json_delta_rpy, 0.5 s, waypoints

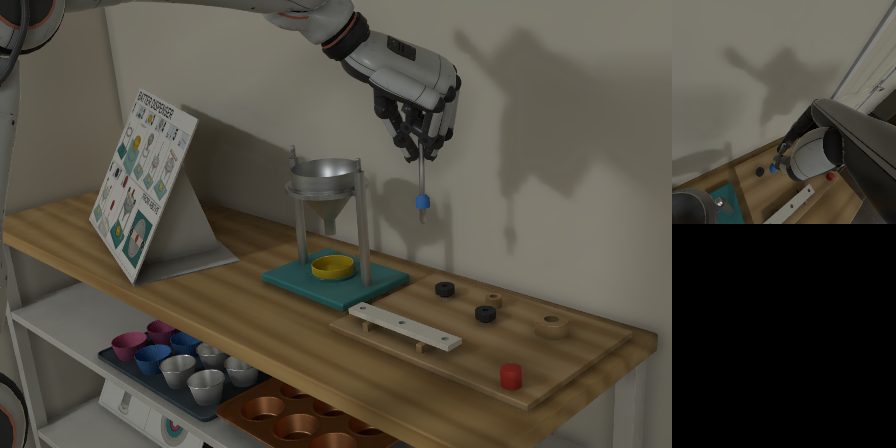R 681 328 250, 18 30 -94, 87 -50 1, 0, tips 22 54 176, 23 79 178, 9 64 89, -15 61 80, -31 60 72. Camera 171 -675 539, 33 88 -33, 92 -37 -8

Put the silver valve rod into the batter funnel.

{"arm": {"position": {"x": -83.0, "y": 77.3, "z": 72.9}, "rotation": {"roll": -0.3, "pitch": 0.4, "yaw": 0.5}, "thumb": {"thumb_x": 0.8, "thumb_y": 6.8, "thumb_z": -2.0}, "index": {"index_x": 1.0, "index_y": -6.8, "index_z": -2.1}, "middle": {"middle_x": -0.1, "middle_y": -0.1, "middle_z": -0.3}, "ring": {"ring_x": -0.2, "ring_y": -0.4, "ring_z": 0.6}, "little": {"little_x": 0.6, "little_y": 0.0, "little_z": -0.2}}}
